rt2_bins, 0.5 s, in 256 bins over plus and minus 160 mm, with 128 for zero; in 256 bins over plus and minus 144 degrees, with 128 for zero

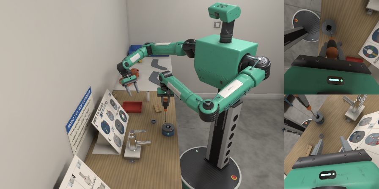R 523 -376 1123, 0 58 -81, 100 1 0, 60. L 413 -163 1085, 0 1 -100, 75 -66 0, 29. Base. Camera 1274 736 1899, -51 -69 -51, -79 61 -4

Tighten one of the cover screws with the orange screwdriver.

0 128 128 128 128 128 128 117 129 130 119 128 127 128 255 128 128 128
